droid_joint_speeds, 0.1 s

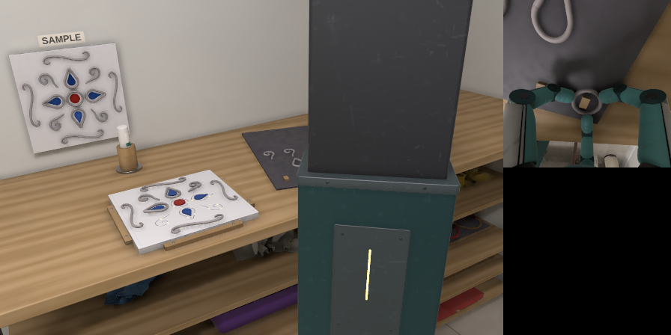R joints 8 1 90 38 -105 72, 360 29 5, 0 0 -100, 27 -96 0, 41, tips 0 -29 137, 25 14 137, -25 14 137. Torso joints 794. Base. Camera -808 30 538, 89 22 -41, 22 -97 -4

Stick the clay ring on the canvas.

[0.00, -0.01, 0.13, 0.02, -0.09, 0.07, 0.82, 0.000, 0.000, 0.000, 0.000, 0.000, 0.000, 0.000, 0.000, 0.000, 0.000, 0.000, 0.000, 0.00]
